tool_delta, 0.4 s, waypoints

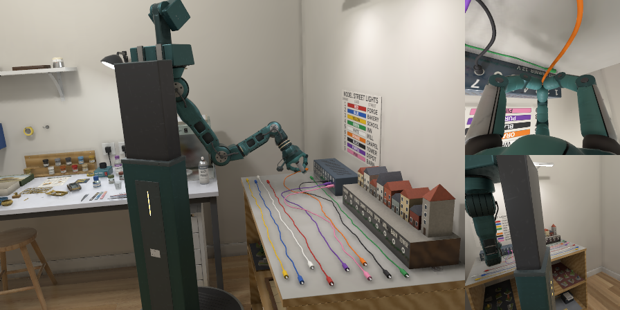R 297 505 1691, 51 78 35, -18 -30 94, 1, tips 0 -10 137, 9 5 137, -5 3 134. Base. Camera 572, -2 24 97, 100 7 0

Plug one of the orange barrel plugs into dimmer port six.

R491442496526484540499t500510492i487492489m509495493 B500500500
